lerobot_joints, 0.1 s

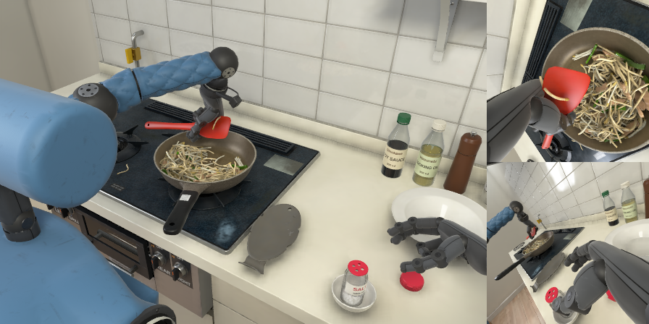R joints 121 68 -124 66 -8 81 159, 528 -394 993, -44 78 -43, 88 47 -5, 63, tips 17 7 123, 27 87 125, 6 86 125, -13 40 67. L joints 116 2 -101 35 85 -107 17, 645 176 993, -56 45 -70, -81 -10 58, 0, tips 16 -46 122, 24 -50 125, 6 -47 124, -14 -43 56. Torso joints 241. Camera -61 -439 1523, 70 45 -55, 54 -84 0
{"right_j1.pos": 121.1, "right_j2.pos": 68.1, "right_j3.pos": -123.9, "right_j4.pos": 65.6, "right_j5.pos": -8.1, "right_j6.pos": 81.4, "right_j7.pos": 158.6, "right_grip.pos": 65, "right_thumb_x.pos": 17.1, "right_thumb_y.pos": 7.1, "right_thumb_z.pos": 123.5, "right_index_x.pos": 27.2, "right_index_y.pos": 86.5, "right_index_z.pos": 124.9, "right_middle_x.pos": 5.6, "right_middle_y.pos": 86.4, "right_middle_z.pos": 124.6, "right_ring_x.pos": -13.1, "right_ring_y.pos": 40.4, "right_ring_z.pos": 66.6, "left_j1.pos": 115.6, "left_j2.pos": 2.0, "left_j3.pos": -101.4, "left_j4.pos": 35.4, "left_j5.pos": 84.7, "left_j6.pos": -106.5, "left_j7.pos": 17.0, "left_grip.pos": 0, "left_thumb_x.pos": 15.6, "left_thumb_y.pos": -45.8, "left_thumb_z.pos": 121.8, "left_index_x.pos": 23.8, "left_index_y.pos": -50.5, "left_index_z.pos": 124.9, "left_middle_x.pos": 5.6, "left_middle_y.pos": -46.7, "left_middle_z.pos": 123.5, "left_ring_x.pos": -13.6, "left_ring_y.pos": -42.8, "left_ring_z.pos": 56.1, "t1.pos": 241.3}

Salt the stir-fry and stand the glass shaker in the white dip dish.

{"right_j1.pos": 121.1, "right_j2.pos": 68.1, "right_j3.pos": -123.8, "right_j4.pos": 65.7, "right_j5.pos": -8.1, "right_j6.pos": 81.3, "right_j7.pos": 158.6, "right_grip.pos": 65, "right_thumb_x.pos": 17.2, "right_thumb_y.pos": 7.3, "right_thumb_z.pos": 123.5, "right_index_x.pos": 27.1, "right_index_y.pos": 86.4, "right_index_z.pos": 124.5, "right_middle_x.pos": 5.6, "right_middle_y.pos": 86.1, "right_middle_z.pos": 124.3, "right_ring_x.pos": -13.2, "right_ring_y.pos": 40.4, "right_ring_z.pos": 66.7, "left_j1.pos": 113.8, "left_j2.pos": -5.5, "left_j3.pos": -102.3, "left_j4.pos": 21.7, "left_j5.pos": 83.7, "left_j6.pos": -106.9, "left_j7.pos": 9.6, "left_grip.pos": 0, "left_thumb_x.pos": 22.7, "left_thumb_y.pos": -79.1, "left_thumb_z.pos": 101.1, "left_index_x.pos": 21.8, "left_index_y.pos": -28.1, "left_index_z.pos": 113.5, "left_middle_x.pos": 5.6, "left_middle_y.pos": -30.2, "left_middle_z.pos": 112.4, "left_ring_x.pos": -13.4, "left_ring_y.pos": -42.2, "left_ring_z.pos": 56.8, "t1.pos": 241.4}
